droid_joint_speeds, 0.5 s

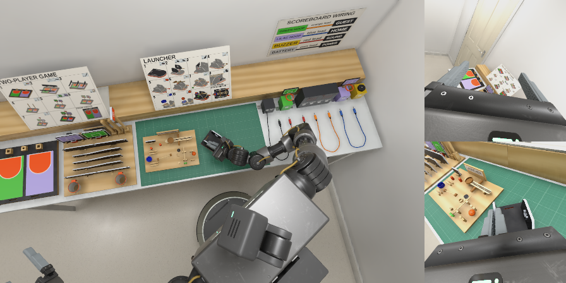R joints 17 39 -80 112 44 -46 -148, 459 -178 77, 80 20 -57, 24 -97 0, 4. L joints 71 117 -49 143 -29 -31 -38, 421 526 634, 98 16 -7, 18 -92 35, 110. Torso joints 903. Base. Camera 177 57 1385, 21 -19 -96, -67 -74 0

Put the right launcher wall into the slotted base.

[-0.01, -0.01, 0.00, -0.03, -0.01, 0.02, 0.02, 1.00, 0.00, 0.00, 0.00, 0.00, 0.00, 0.00, 0.00, 0.00, 0.000, 0.000, 0.000, 0.000]
